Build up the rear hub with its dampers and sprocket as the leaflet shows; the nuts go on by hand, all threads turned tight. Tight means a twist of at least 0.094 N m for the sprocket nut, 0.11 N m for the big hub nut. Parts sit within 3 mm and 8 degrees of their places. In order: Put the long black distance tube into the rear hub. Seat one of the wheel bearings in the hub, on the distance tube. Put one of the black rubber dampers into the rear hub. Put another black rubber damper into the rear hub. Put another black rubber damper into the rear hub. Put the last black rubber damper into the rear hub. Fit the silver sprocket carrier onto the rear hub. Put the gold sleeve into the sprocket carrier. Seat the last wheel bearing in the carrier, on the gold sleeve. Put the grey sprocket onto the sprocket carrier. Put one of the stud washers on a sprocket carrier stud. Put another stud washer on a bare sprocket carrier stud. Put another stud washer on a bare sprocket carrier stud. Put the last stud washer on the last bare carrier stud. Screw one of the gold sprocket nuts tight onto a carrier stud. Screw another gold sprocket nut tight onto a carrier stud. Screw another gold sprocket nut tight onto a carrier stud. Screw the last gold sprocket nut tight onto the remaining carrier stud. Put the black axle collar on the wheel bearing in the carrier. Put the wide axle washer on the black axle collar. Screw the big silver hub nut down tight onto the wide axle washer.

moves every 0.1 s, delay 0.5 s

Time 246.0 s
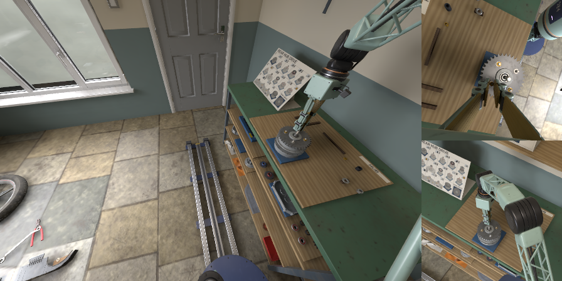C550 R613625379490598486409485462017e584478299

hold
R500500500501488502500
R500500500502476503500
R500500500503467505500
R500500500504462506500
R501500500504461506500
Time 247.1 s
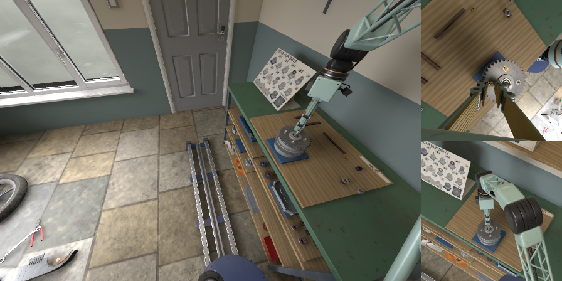C550 R613625379490598485441483421019e583479299

R500500500504460506500
R500500500504460505500
R500500500504461505500
R500500500504461506500
R500500500503461506500
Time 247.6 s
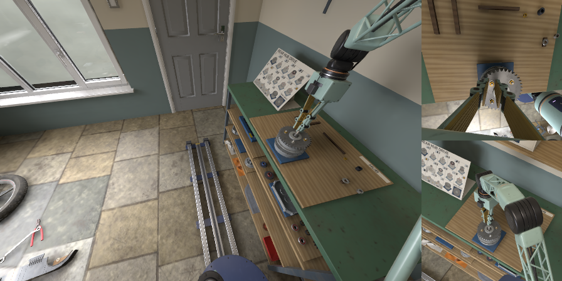C550 R613625379490598486513487402019e584478299

R500500500503460506500
R500500501504460506500
R500500500504460506500
R500500500504460506500
R500500500504461506500
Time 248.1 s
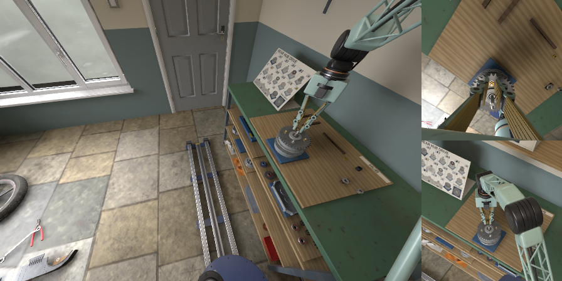C550 R613625379490599486577498437019e583478299

R500500500504461506500
R500500500504461505500
R500500500504460505500
R500500500504460506500
R500500500504460506500
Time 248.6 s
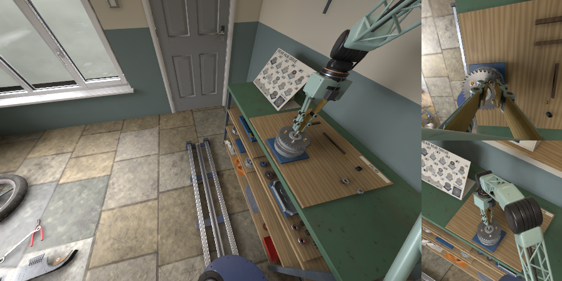C550 R613625379490598485599511507019e584479299

R500500500504460506500
R499500500504460506500
R500500500504461506500
R500500500504461506500
R500500500504461506500
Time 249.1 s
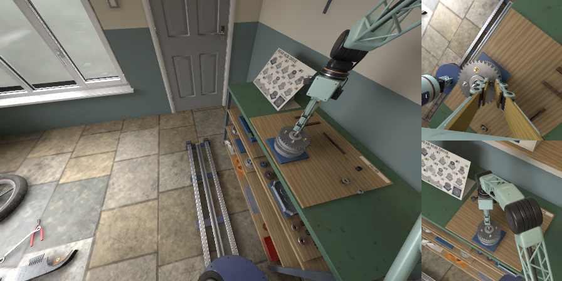C550 R613625379491598486566517573019e583478299

R500500500504460505500
R500500500504460505500
R500500500504460506500
R501500500503462506500
R500500500503469505500
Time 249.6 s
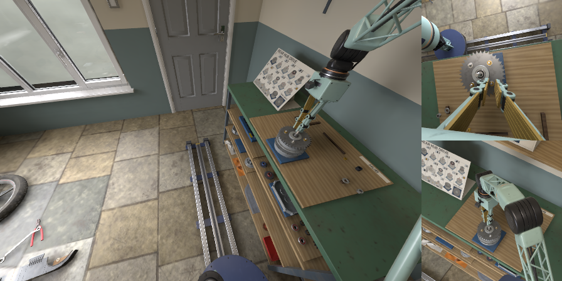C550 R613625379490598486497514599019e584478299

R500500500502478503492
R500500499501488501500
hold
R500500500
hold
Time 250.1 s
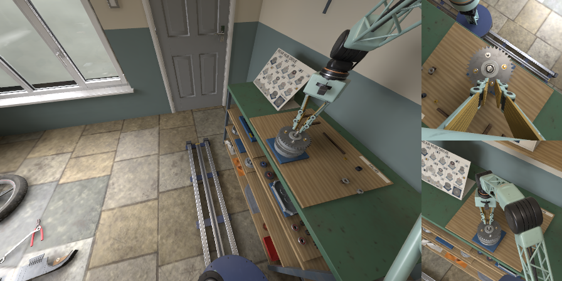C550 R613625379490598485430504572019e584479299

hold
R500500500499512499500
R500500500498525497500
R500500500497534495500
R500500500496538494500
R500500500496539494500
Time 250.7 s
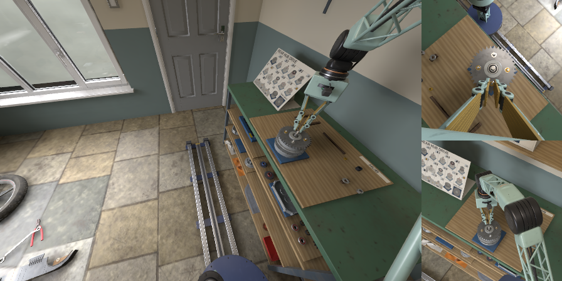C550 R613625379491599485420502560013e583478299

R500500500496539494500
R500500500496539494500
R500500500496540494500
R500500500496540494500
R500500501496539495500
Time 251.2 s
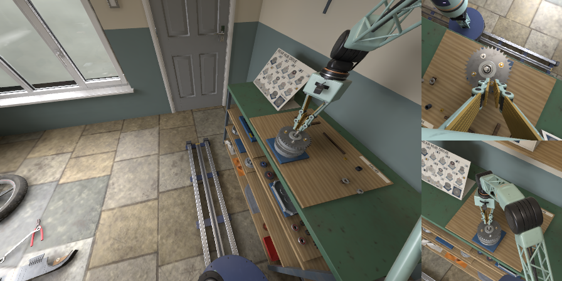C550 R613625379491599486456509589013e584478299

R500500501496539495500
R500500501496540494500
R500500501496540493500
R500500501497539494500
R500500501497539494500
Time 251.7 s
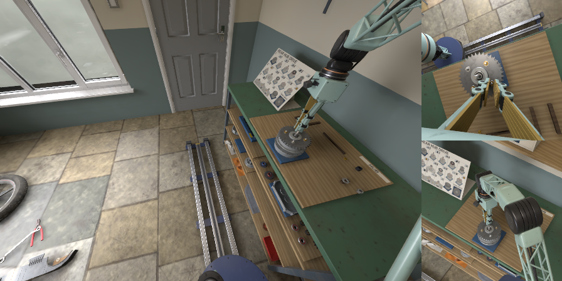C550 R613625379491599485529517594013e583478299

R500500501497539494500
R500500501496539494500
R500500501496539495500
R500500501497540495500
R500500500497540494500
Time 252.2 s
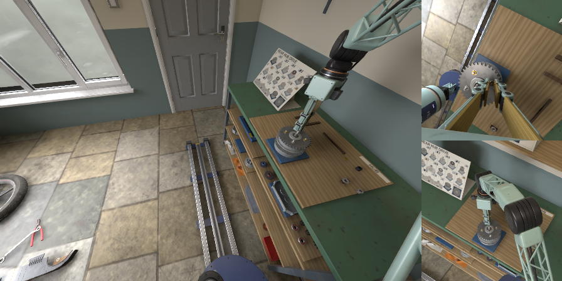C550 R613625379491598485587515548013e583479299

R500500500496539494500
R500500500496539494500
R500500500496539494500
R500500500497540494500
R500500500496540494500
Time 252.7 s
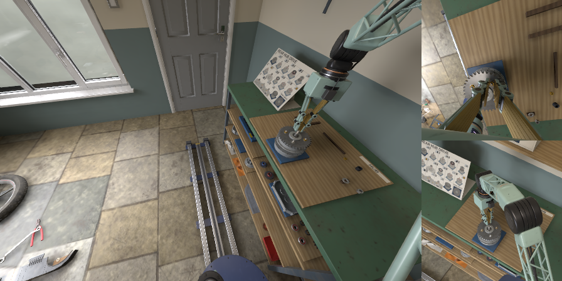C550 R613625379490598485597506476013e584479299

R500500500496539494500
R500500500496539495500
R500500500497533495500
R500500500498525496506
R500500500499514498500
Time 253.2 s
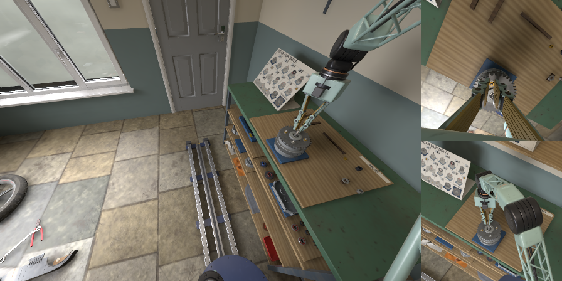C550 R613625379491599485555493416013e583478299

R500500500500505500500
hold
hold
hold
R500500500501488501500
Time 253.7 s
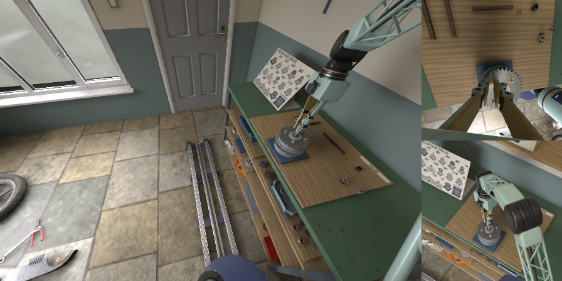C550 R613625379491599485493485401013e583478299

R500500500502475503500
R500500500503466505500
R500500500504462506500
R500500500504461506500
R500500500504461506500
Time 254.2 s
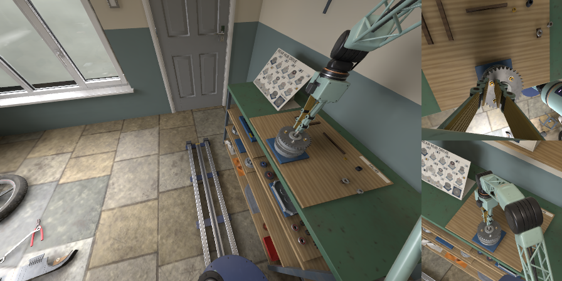C550 R613625379490599486490485402019e584478299

R500501501503461506500
R500500500503460506500
R500500500504460505500
R500500500504461505500
R500500500504461506500
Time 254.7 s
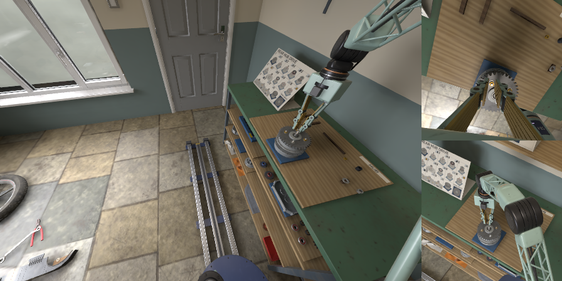C550 R613625379491599486554493416019e584478299

R500500500504460506500
R500499500504461506500
R500500500504461506500
R501501500504461506500
R500500500504460506500
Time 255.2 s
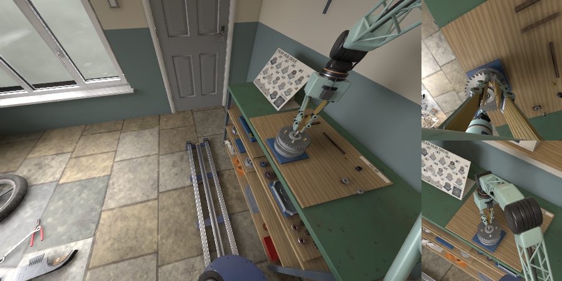C550 R613625379491599485597505475019e583479299

R500500500504460505500
R500500500504461505500
R500500500503461506500
R500500500503461506500
R500500500504461506500
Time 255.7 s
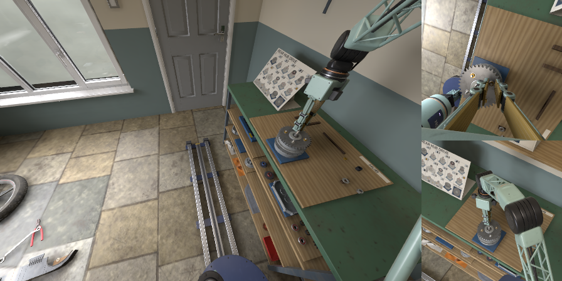C550 R613625379490599486587515547019e584479299

R500499499504461506500
R500500500504460506500
R500501500504460506500
R500500500504461506500
R500500500504461506500
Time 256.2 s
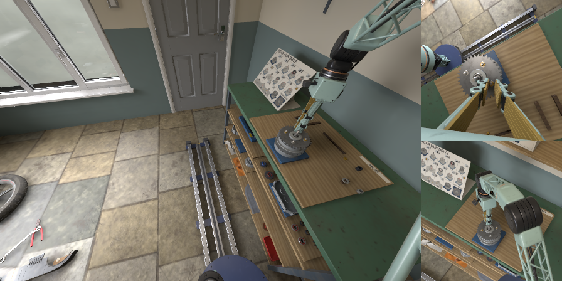C550 R613625379490598485530517594019e584479299

R500500500504461505500
R500500500503467504500
R500500500502475504492
R500500500502486502500
R500500500501495501500
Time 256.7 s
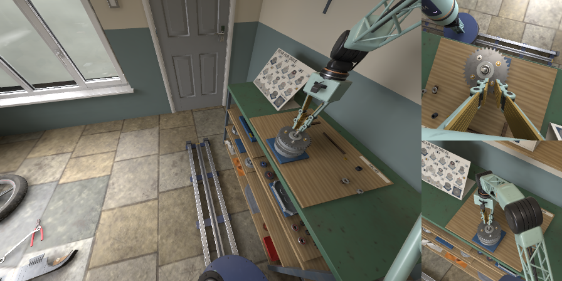C550 R613625379490598485456509589019e584479299

hold
hold
hold
R500500500499512498500
R500500500497525496500
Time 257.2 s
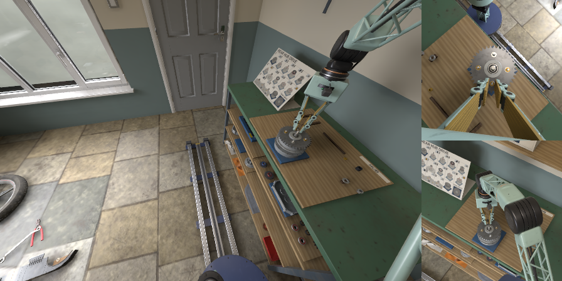C550 R613625379491599486420501560013e583479299

R500500500497534495500
R500500500496538494500
R500500500496539494500
R500500500496540494500
R500500500497540494500
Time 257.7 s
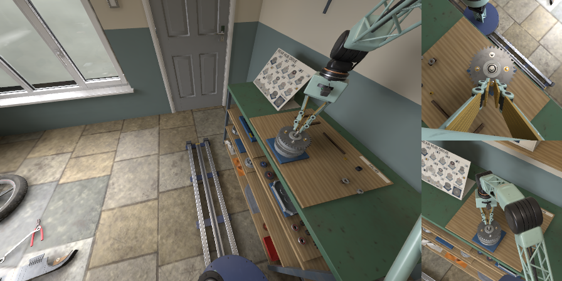C550 R613625379491599486428503569013e584478299

R500500500496540494500
R500500500496539495500
R500500501496539495500
R500500501496539494500
R500500501496539494500
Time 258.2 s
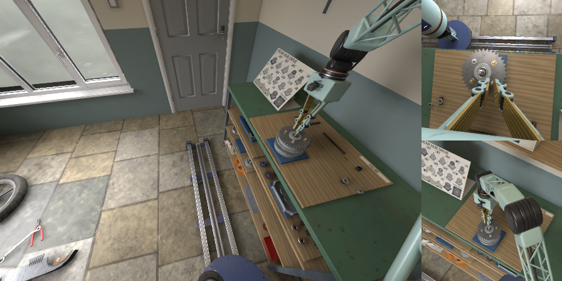C550 R613625379491599486492514599013e583479299

R500500501496539494500
R500500501496539494500
R500500501496540494500
R500500500497540494500
R500500500497539494500
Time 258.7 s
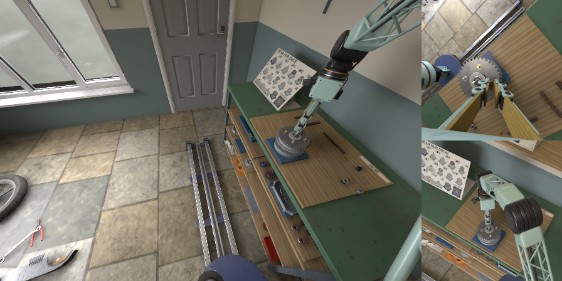C550 R613625379491598485562517577013e584479299

R500500501497539494500
R500500501496539494500
R500500501496540494500
R500501500496540494500
R500500500497539495500
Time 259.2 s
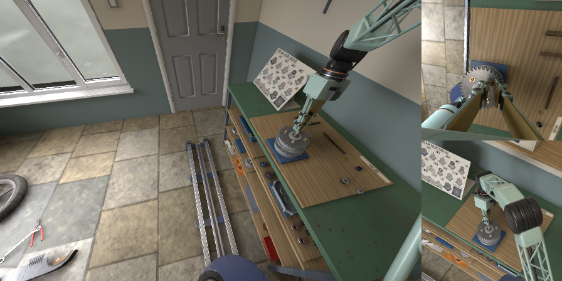C550 R613625379491599486599511512013e584479299

R500500500497539495500
R500500500496540494500
R500500500496540494500
R500500500496539494500
R500500500496539494500
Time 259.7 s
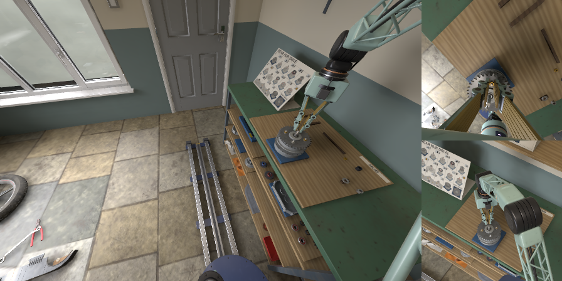C550 R613625379491598485581499442013e583479299

R500500500497533495500
R500500500498525497506
R500500500499514498500
R500500500499505499500
hold
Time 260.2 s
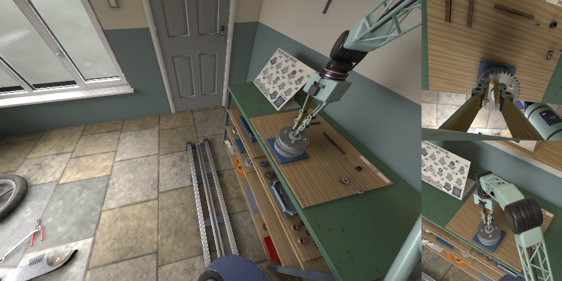C550 R613625379491599486520488403013e583478299

hold
hold
R500500500501488502500
R500500500502475504500
R500500500503467505500
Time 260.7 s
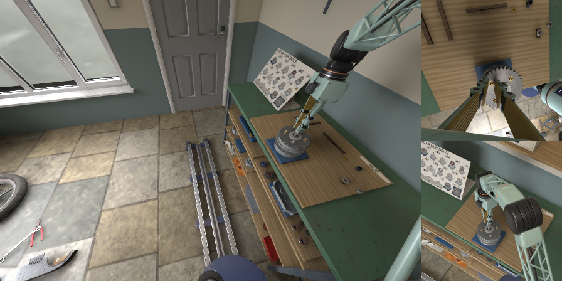C550 R613625379491599486488484402019e583478299

R500500501504462506500
R500500500504461506500
R500501500504460506500
R500500500504460506500
R500500500504461506500
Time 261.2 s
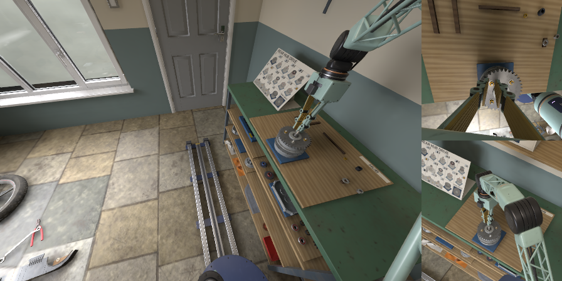C550 R613625379491598485513486402019e583479299

R500500500504461506500
R500500500504461505500
R501500500504461505500
R500500500504461506500
R500500500504460506500
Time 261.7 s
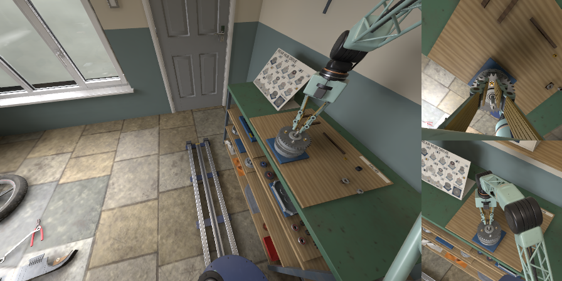C550 R613625379490598485577498436019e584479299

R500500500504460506500
R500500500503461506500
R500500500503461505500
R500500500504460505500
R500500500504460506500
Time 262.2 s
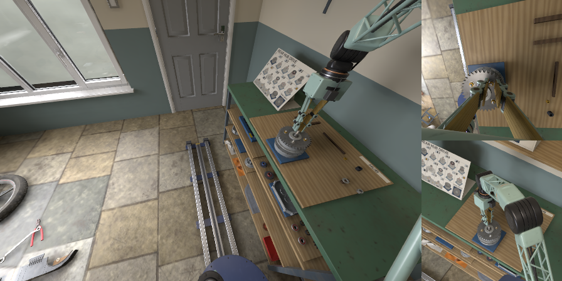C550 R613625379490599486599510504019e584479299

R500500500504461506500
R499500500504461506500
R500500500504460506500
R501501500504460506500
R500500500504461506500
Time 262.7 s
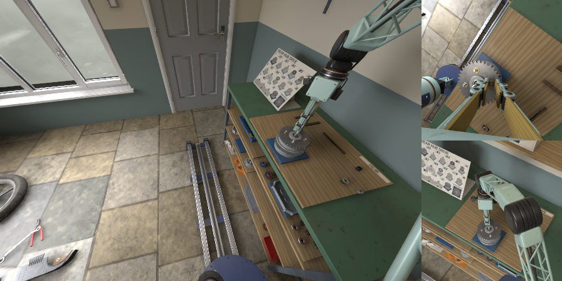C550 R613625379491599485568517571019e583479299

R500500500504461505500
R500500500504461505500
R500500500504461506500
R500500500504461506500
R500500500503467505500
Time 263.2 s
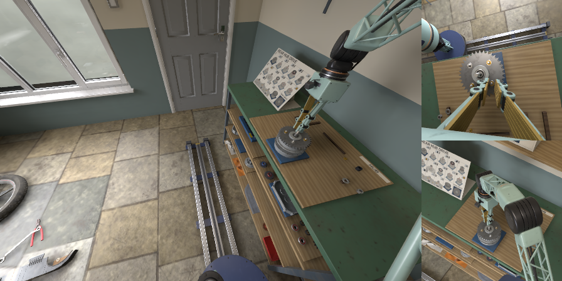C550 R613625379490598486499514599019e584479299

R500500500502475503492
R500500500501486502500
R499500500500495501500
hold
R500500500
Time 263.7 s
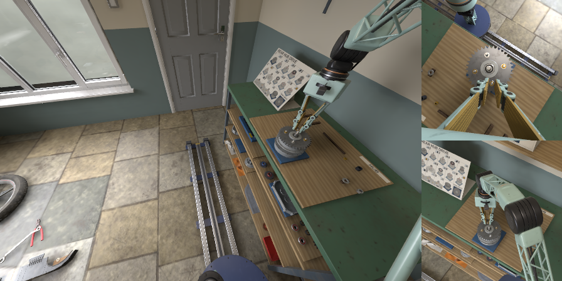C550 R613625379490599486433504574019e584478299

hold
hold
R500500500499511498500
R500500500498523497500
R500500500497532495500
R500500500497536495500
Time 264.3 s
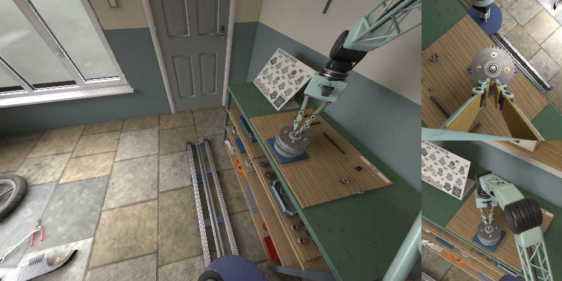C550 R613625379491598485420501560013e584479299

R500500500496538494500
R500500500496538494500
R499500500496538494500
R500500500497538495500
R500500500497538495500
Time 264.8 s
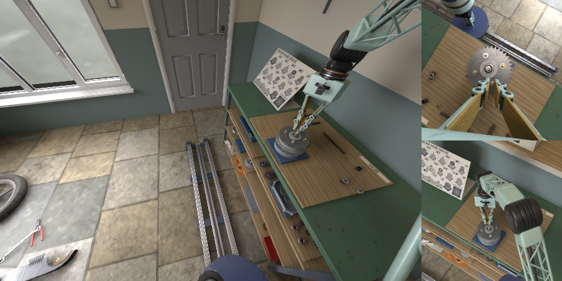C550 R613625379491598485447508585013e584479299

R500500500496538494500
R500500501496538494500
R500500501496538495500
R500500501497538495500
R500500501496538494500
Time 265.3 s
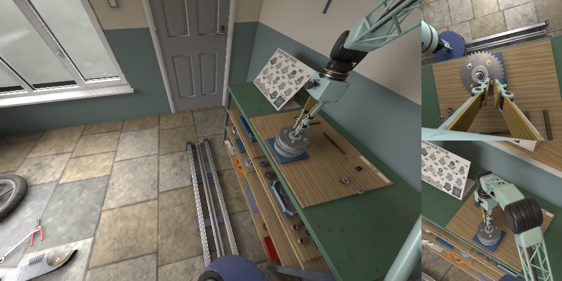C550 R613625379490599486517516597013e584479299

R500500501496538494500
R500500501497538495493
R500500501497538495493
R500500501497538494493
R500501501496538494500
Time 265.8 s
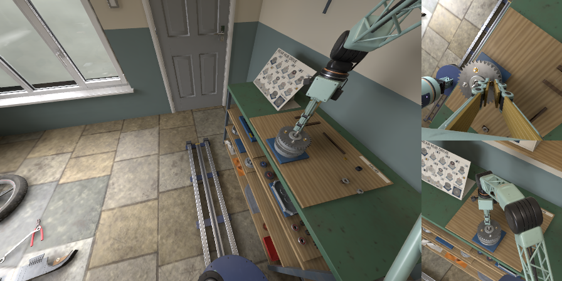C550 R613625379491599486578516560013e584479299

R500500501497538494500
R501500501497538495500
R501500501497537494500
R501500501497531495500
R500500501497523496500
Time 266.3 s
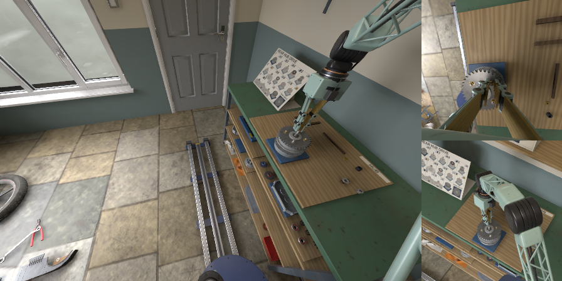C550 R613625379491598485599508493012e584479299

R500500500499513498500
R500500500
hold
hold
hold
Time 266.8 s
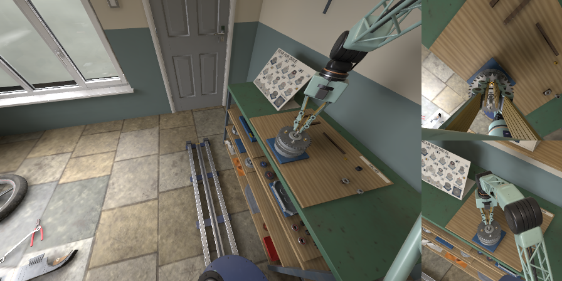C550 R613626379491598485576498436013e584479299

R500500500500500500510
R500500500500500500507
hold
hold
hold
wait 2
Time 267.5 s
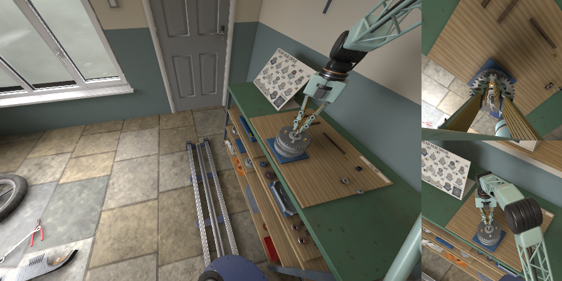C550 R613626379491599486572496431013e583479299

hold
hold
hold
R500490500
R503481499500500500505
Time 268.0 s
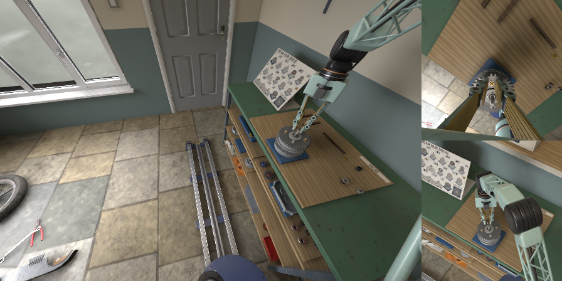C550 R613626379491599486572496430020e583478299

R516481493501498500500
R532492487502496500500
R547506481503494500500
R554516478504492499500
R558522477504492498500
R558522477504492497500
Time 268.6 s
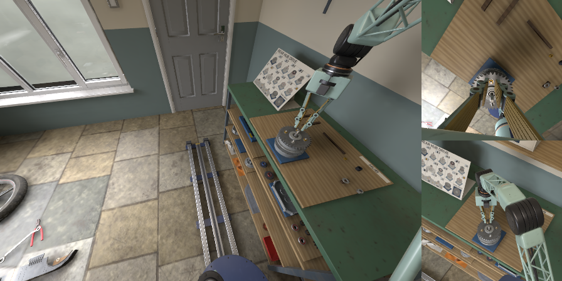C550 R614620379491599486572497431021e583477297

R558522477504491497500
R557522477504491496500
R558522477504492496500
R556522478504492496500
R550524480504493496500
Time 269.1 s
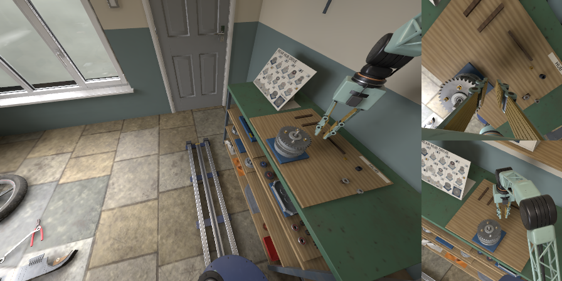C550 R640626368493599491580500440025e595477291

R540525484503494496500
R523524491502497496500
R508522498
R499513501
hold
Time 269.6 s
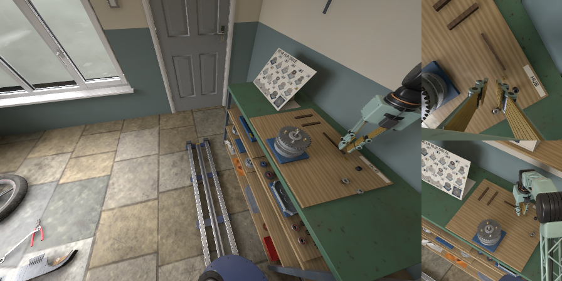C550 R670638356496600498588502453025e612481286

R499500500
hold
hold
hold
hold
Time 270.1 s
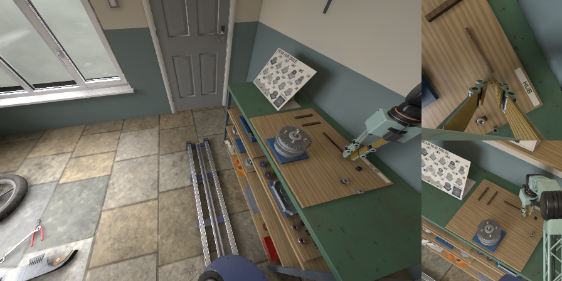C550 R679648353499600500590501457025e620486285

R500506500
R500511500
R500513500
R500509500
R500505500
hold
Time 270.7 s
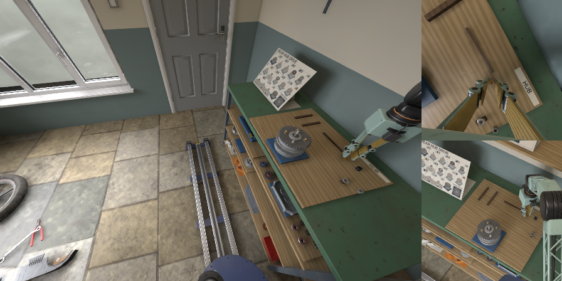C550 R679648353500600500590500457025e620486286

hold
R500500500500500500484
hold
hold
hold
